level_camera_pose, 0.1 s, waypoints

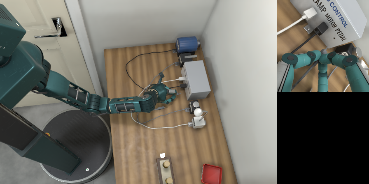R 218 1193 489, 78 59 21, 41 -24 -88, 1, tips 0 -13 151, 1 0 145, -11 7 151. Base. Camera 1255, 3 92 38, 100 -3 0
R554798372578559521541476412001t500500500i500500500m500500500 B500500500

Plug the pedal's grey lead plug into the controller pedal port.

R561798373579558521541475412000t499516490i497497499m520482483
